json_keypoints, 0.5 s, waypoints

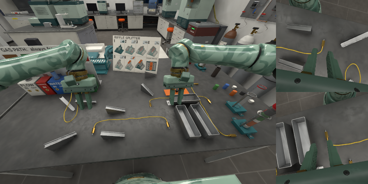R 389 -201 161, -42 -1 -91, 0 100 -1, 24. L 393 198 166, -42 0 -91, 0 100 0, 22. Base. Camera 140 -7 494, 70 -6 -71, -8 -100 0
{"right": {"points": [440.0, -200.2, 269.8, 389.0, -223.1, 161.3, 389.2, -179.2, 160.9]}, "left": {"points": [443.6, 197.2, 274.9, 392.9, 218.5, 166.2, 392.7, 176.6, 166.1]}, "base": [0.0, 0.0, 0.000]}

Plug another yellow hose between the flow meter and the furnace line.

{"right": {"points": [407.0, -189.0, 126.2, 356.2, -211.2, 17.5, 356.0, -167.4, 17.5]}, "left": {"points": [407.4, 209.6, 125.8, 357.4, 231.0, 16.8, 357.2, 189.1, 16.7]}, "base": [0.0, -0.1, 0.000]}
